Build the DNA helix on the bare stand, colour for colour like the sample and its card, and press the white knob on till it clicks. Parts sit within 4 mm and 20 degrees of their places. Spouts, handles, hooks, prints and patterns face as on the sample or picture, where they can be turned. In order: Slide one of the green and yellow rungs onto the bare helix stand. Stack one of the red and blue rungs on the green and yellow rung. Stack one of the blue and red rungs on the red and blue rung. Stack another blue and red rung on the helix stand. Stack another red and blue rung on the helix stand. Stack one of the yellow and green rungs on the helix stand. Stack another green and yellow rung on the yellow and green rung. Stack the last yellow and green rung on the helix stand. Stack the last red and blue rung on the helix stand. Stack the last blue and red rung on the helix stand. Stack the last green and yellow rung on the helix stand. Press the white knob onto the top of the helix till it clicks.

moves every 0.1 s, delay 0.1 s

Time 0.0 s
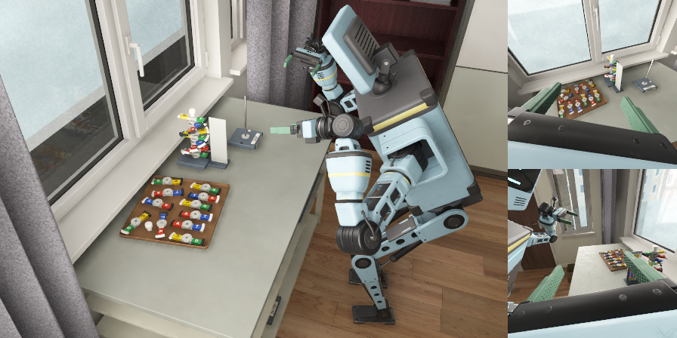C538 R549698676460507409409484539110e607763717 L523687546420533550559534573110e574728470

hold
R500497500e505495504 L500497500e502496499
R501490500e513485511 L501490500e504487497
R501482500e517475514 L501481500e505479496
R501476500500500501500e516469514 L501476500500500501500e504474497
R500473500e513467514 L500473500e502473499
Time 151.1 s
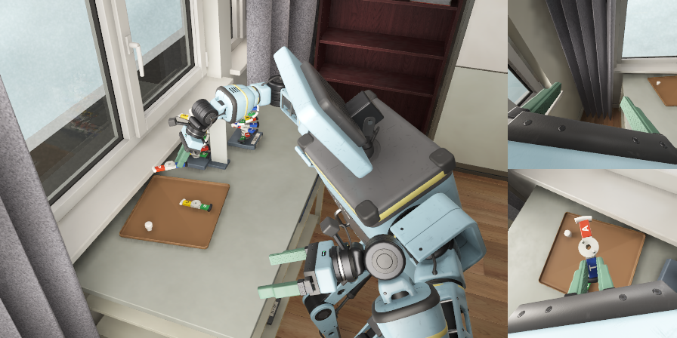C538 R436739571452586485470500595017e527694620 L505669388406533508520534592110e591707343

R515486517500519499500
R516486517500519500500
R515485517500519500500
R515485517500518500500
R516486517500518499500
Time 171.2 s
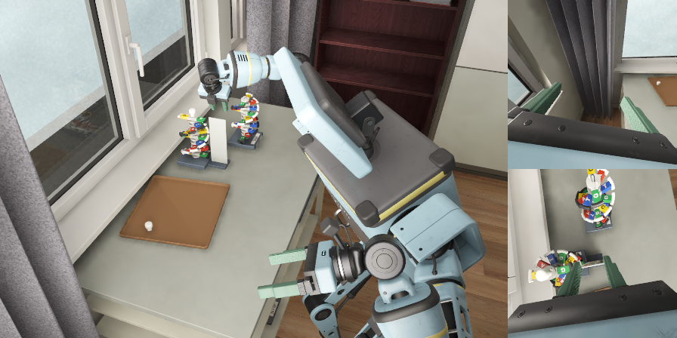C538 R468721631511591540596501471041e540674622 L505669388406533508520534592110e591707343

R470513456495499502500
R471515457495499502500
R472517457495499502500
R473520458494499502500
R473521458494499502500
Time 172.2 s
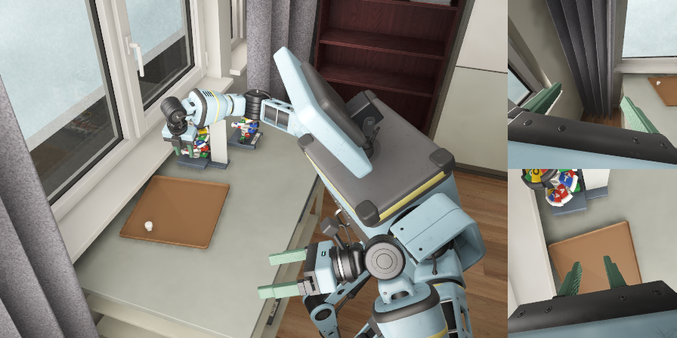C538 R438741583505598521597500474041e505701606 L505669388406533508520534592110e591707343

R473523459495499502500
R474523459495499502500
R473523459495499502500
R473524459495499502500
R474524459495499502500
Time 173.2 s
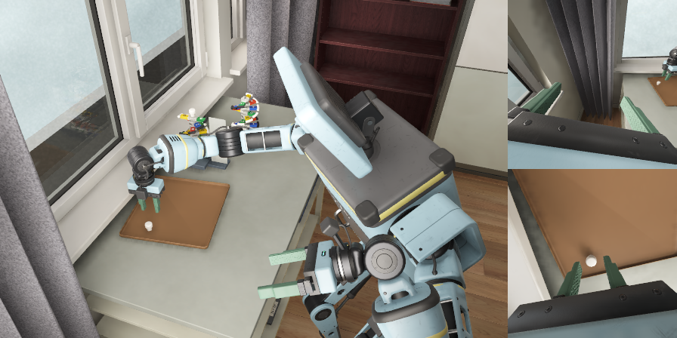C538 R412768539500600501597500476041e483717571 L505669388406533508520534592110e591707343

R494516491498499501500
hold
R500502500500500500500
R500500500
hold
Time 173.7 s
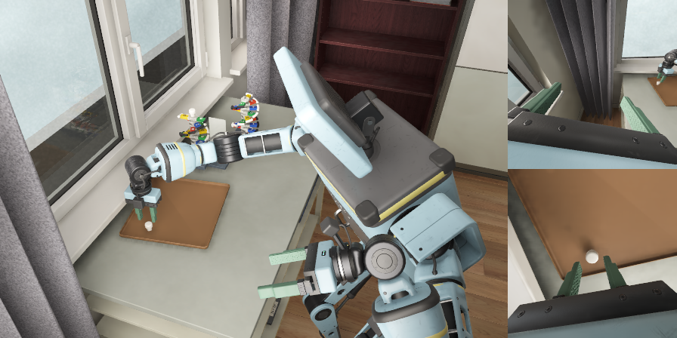C538 R409774536500600499597500477041e481719565 L505669388406533508520534592110e591707343

hold
R500506500
R500512501
R500516500
R500516500
R500513500
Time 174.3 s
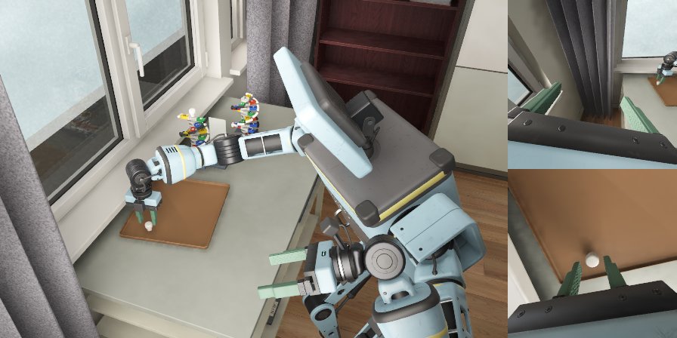C538 R409778536500600499597500477041e481721564 L505669388406533508520534592110e591707343

R500509501
hold
R500502500
R500501500500500500460
hold
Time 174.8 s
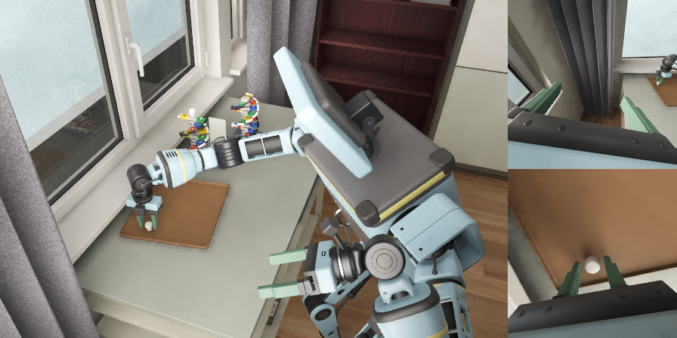C538 R409782536500600499597500477041e482722563 L505669388406533508520534592110e591707343

hold
hold
hold
hold
R500492500
R500484500
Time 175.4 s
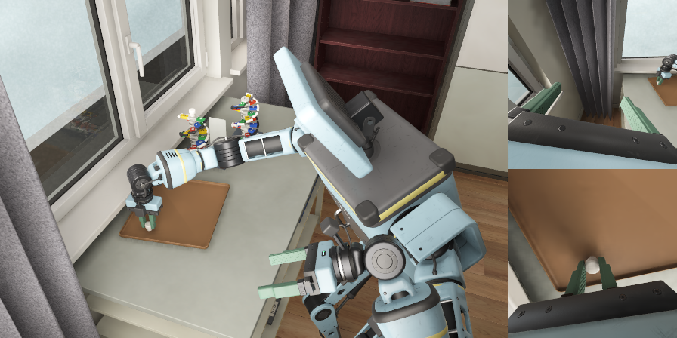C538 R409783536500600499597500477023e482722563 L505669388406533508520534592110e591707343

R502474503500499500500
R505466509500499500500
R511461518500498500500
R518462528500498500500
R523469536500498500500
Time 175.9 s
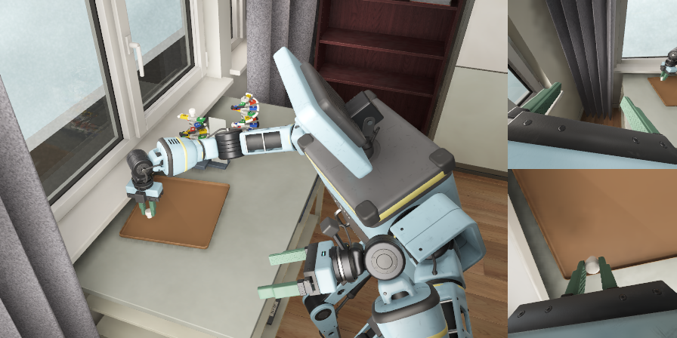C538 R412767540499600499598501479023e483717571 L505669388406533508520534592110e591707343

R525474540499497499500
R526477541499497499500
R526478542500498499500
R527478542500498499500
R526478542500497500500
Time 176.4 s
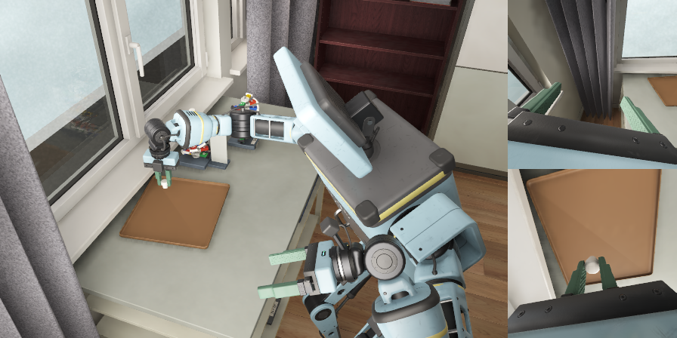C538 R425752562499600499599501483023e494711594 L505669388406533508520534592110e591707343

R526478541500497500500
R526478541500498499500
R526477542500498499500
R526477542500497500500
R526478541500497500500
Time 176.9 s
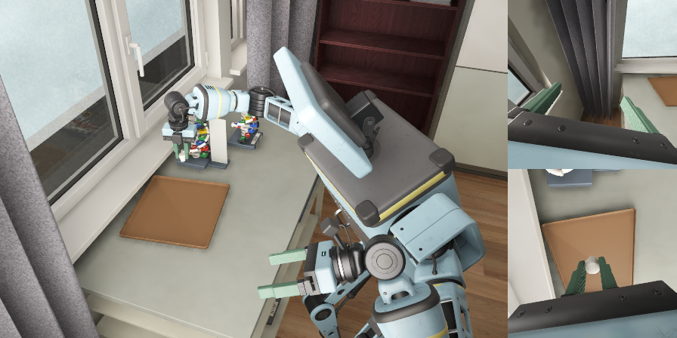C538 R439740585499600499599501488023e511698611 L505669388406533508520534592110e591707343

R526478541500498500500
R526478542500498500500
R526477542500498500500e530470508
R526479542500498499500e529475505
R527481543500497499500e528480504
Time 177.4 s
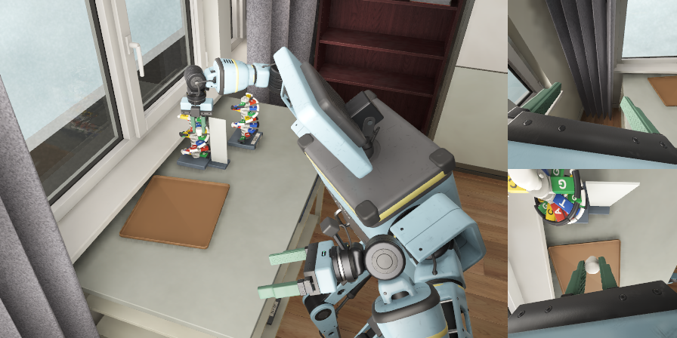C538 R453727609499600499600501493023e529679620 L505669388406533508520534592110e591707343

R527484543500497500500
R528487544500498500500
R528491545501498500500
R528493546501497500500
R529497545
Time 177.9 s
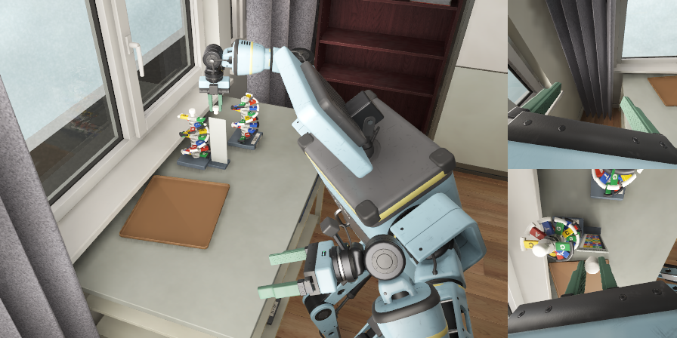C538 R467719633499600499600501498023e544669621 L505669388406533508520534592110e591707343

R529500546500498500500e514501501
R528504546500497500500
R527506545
R525507540501498499500
R522507533501498500500
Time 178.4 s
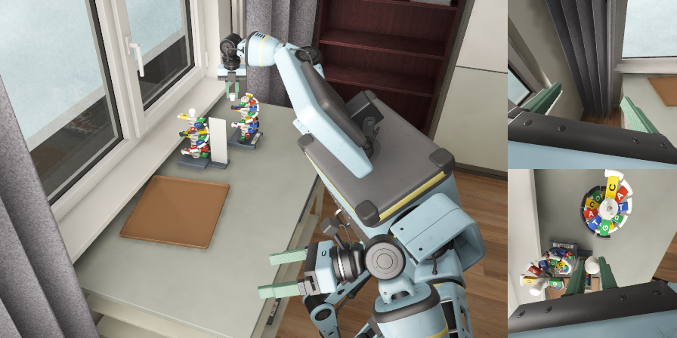C538 R482720659499600499600501502023e550669622 L505669388406533508520534592110e591707343

R515505524501498500500
R510503516
R505502508
hold
hold
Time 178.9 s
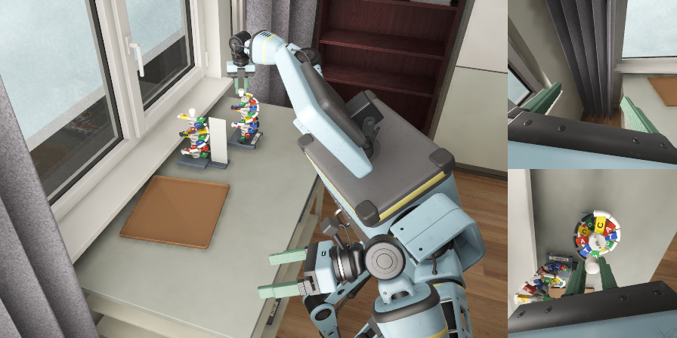C538 R490723672499600500600501505023e549670622 L505669388406533508520534592110e591707343

hold
hold
R503501506
R507502511
R509504513499500500500
R508504513
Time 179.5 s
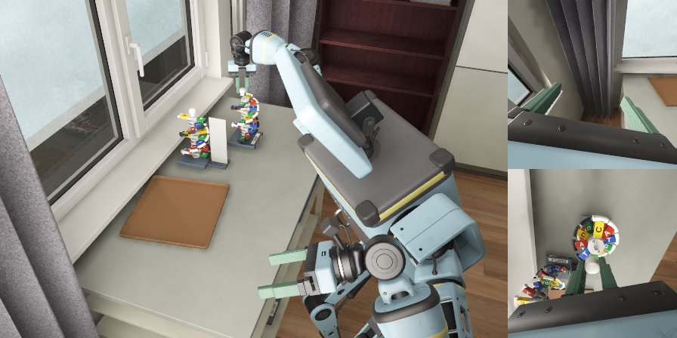C538 R491723674499600500600501505023e549671622 L505669388406533508520534592110e591707343

R504504508
R501505502
R500506500
R500507500
R500508500
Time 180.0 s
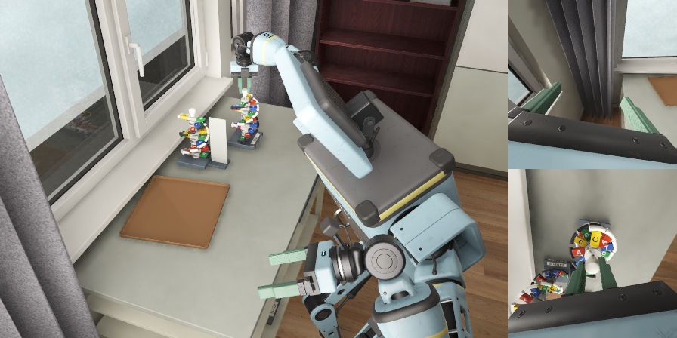C538 R493726677499600499600501505023e547673623 L505669388406533508520534592110e591707343

R500508500
R500507500
R500505500
hold
hold
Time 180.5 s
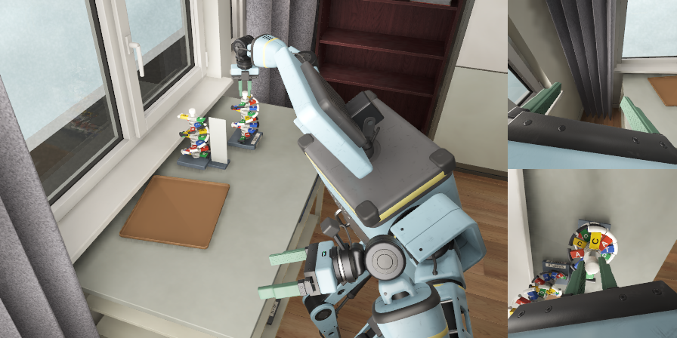C538 R493729677499600500600501505023e548673623 L506669388406533508520534592110e591707343

R499508500e501506501
R499511500
R499514500
R499517500
R499519500
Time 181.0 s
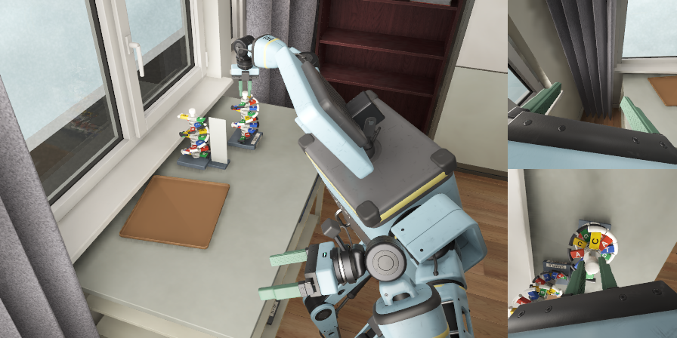C538 R493729677498600500600502505023e548674623 L506669388406533508520534592110e591707343

R499520500
hold
R499520501
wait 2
R499513500
R499506500
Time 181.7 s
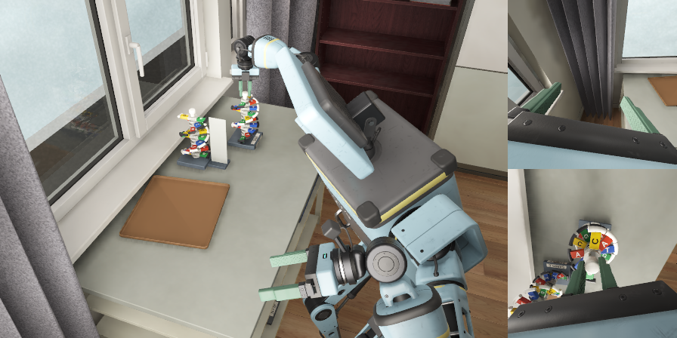C538 R493729677497600500600503504023e548675623 L506670387406533508520534592110e591707343

R499502500
R499499500
hold
R500498501
hold
hold
R500500500
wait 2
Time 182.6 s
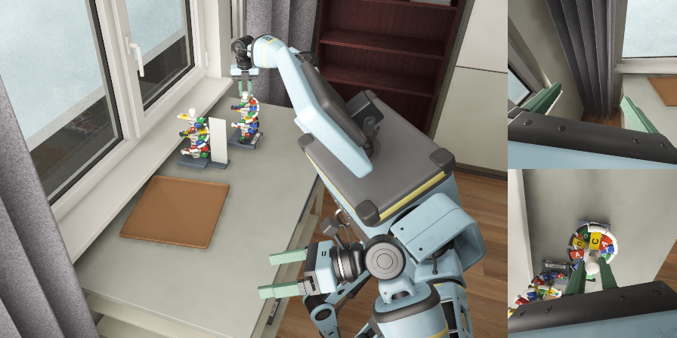C538 R493729677499600500600501505023e548674623 L505669388406533508520534592110e591707343

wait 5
R500500500500500500521
hold
hold
hold
R500499500500500500515
R500493500
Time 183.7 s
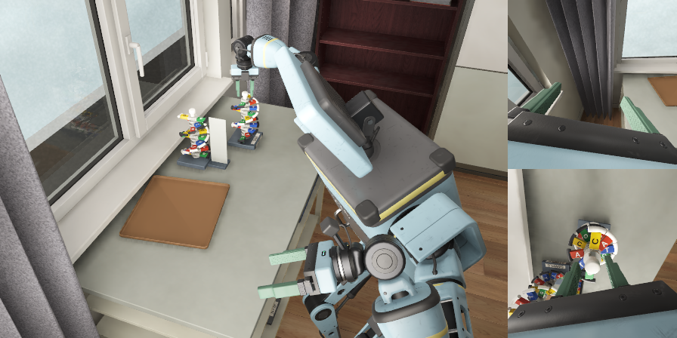C538 R493729677499600500600501505044e548674623 L505669388406533508520534592110e591707343

R500485500
R501476498
R502471495501500501500
R505474488505500502500
R508480482509500503500
